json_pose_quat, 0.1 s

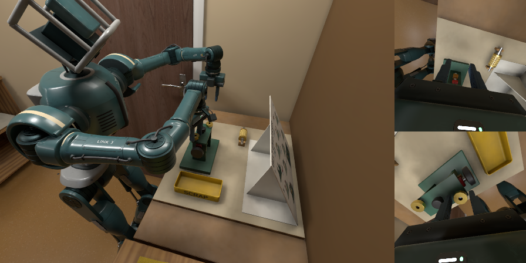R 406 79 172, 0 1 -100, -44 -90 -1, 41. L 438 319 218, 0 0 -100, 100 -8 0, 42. Base. Camera 512 -564 715, -12 77 -63, 99 17 2
{"right": {"position": [0.406, 0.079, 0.172], "rotation": [0.004, -0.975, 0.223, 0.003], "gripper": 0.041}, "left": {"position": [0.438, 0.319, 0.218], "rotation": [0.000, -0.735, -0.678, 0.000], "gripper": 0.042}, "base": [0.000, 0.000, 0.000]}

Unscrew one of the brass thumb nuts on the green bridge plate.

{"right": {"rotation": [0.004, -0.934, 0.358, 0.002], "gripper": 0.025}}
